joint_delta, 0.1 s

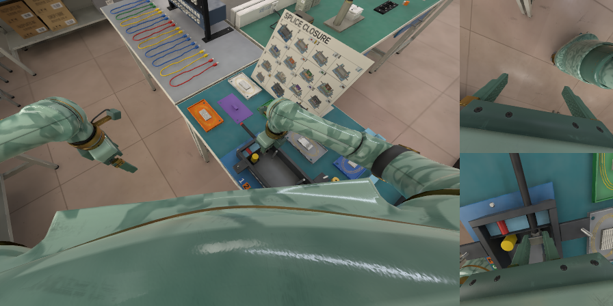R joints 33 38 -57 114 85 -118 68, 354 -180 65, 0 0 -100, 51 -86 0, 25. L joints 48 73 -65 126 98 -97 32, 331 326 145, 0 -1 -100, -76 -65 1, 110. Torso joints 401. Base. Camera 104 -6 614, 40 -4 -92, -10 -99 0

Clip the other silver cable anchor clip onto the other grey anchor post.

R494497500493487509491490 B500500500
